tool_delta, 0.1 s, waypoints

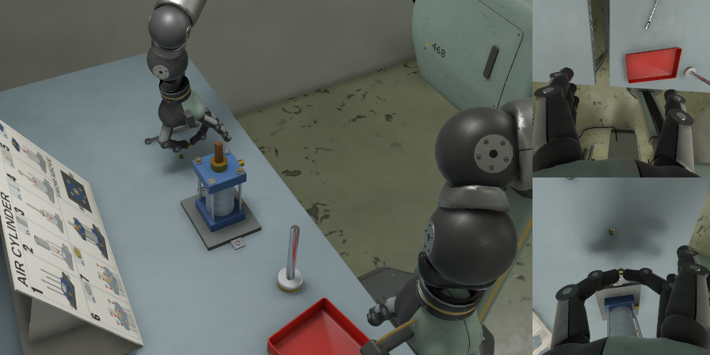R -132 925 983, 12 99 6, 86 -13 50, 4, tips 0 -12 129, 23 83 143, 0 10 131, -23 79 145. L 193 655 337, 0 100 0, -47 0 88, 126, tips 0 76 145, 23 -74 147, 0 -74 147, -23 -74 147. Base. Camera 996, 3 72 69, 100 -4 0

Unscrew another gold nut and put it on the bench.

R511495518506500498496t500506497i500501500m500491495r500500500 L500500500 B500500500
